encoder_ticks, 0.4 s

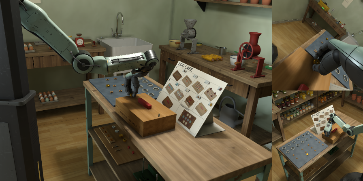R joints 69 36 61 36 -107 -102, 383 -478 106, 0 0 -100, 76 65 0, 18, tips 20 38 148, 31 75 149, 8 75 149, -13 49 77. Torso joints 785. Base. Camera -1001 -586 674, 93 6 -37, 8 -100 4
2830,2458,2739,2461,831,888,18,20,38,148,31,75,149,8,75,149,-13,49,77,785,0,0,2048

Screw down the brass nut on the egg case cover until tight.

2843,2397,2848,2477,888,1050,2,23,68,136,29,61,144,7,61,143,-13,48,73,785,0,0,2048
